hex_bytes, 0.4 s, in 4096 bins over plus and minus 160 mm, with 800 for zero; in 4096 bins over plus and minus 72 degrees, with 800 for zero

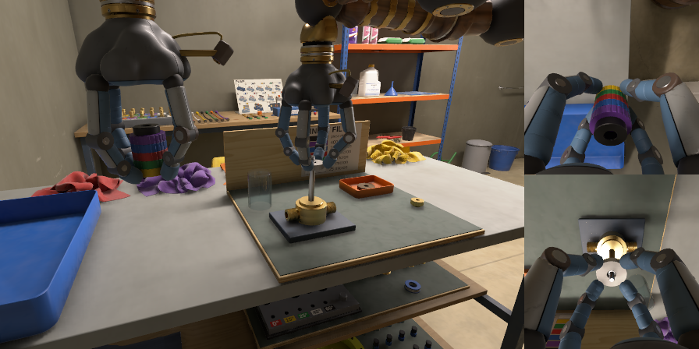R 100 168 586, 0 100 0, -89 0 45, 41, tips 0 -30 178, 30 0 179, 0 31 178, -30 0 179. L -155 120 399, 0 100 0, 88 0 -48, 41, tips 0 30 179, 31 0 179, 0 -31 179, -30 0 179. Camera 331, -1 33 95, 100 2 0

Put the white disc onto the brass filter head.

8047F7A31800800800DE2800800800800800800800800800800800800800800800800800800DDC800800800800800800800800800800800800
